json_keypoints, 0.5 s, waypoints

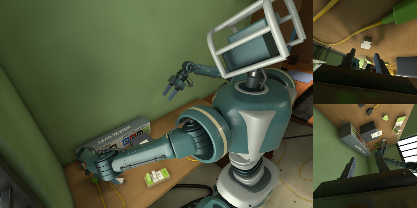R 485 10 301, 14 69 -71, -98 19 0, 54. L 371 439 44, -46 -48 -74, 71 -70 1, 54. Base. Camera -216 539 814, 71 -45 -54, -58 -81 -9
{"right": {"points": [468.6, -72.3, 386.1, 521.7, 3.1, 300.9, 449.1, 17.5, 300.5]}, "left": {"points": [426.4, 497.0, 133.7, 397.3, 413.3, 44.8, 344.6, 465.2, 43.9]}, "base": [0.0, 0.0, 0.000]}

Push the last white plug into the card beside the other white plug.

{"right": {"points": [468.7, -72.2, 386.1, 521.8, 3.2, 300.9, 449.2, 17.6, 300.5]}, "left": {"points": [426.8, 498.5, 106.5, 396.4, 415.3, 17.5, 344.5, 468.1, 16.7]}, "base": [0.1, 0.1, 0.000]}
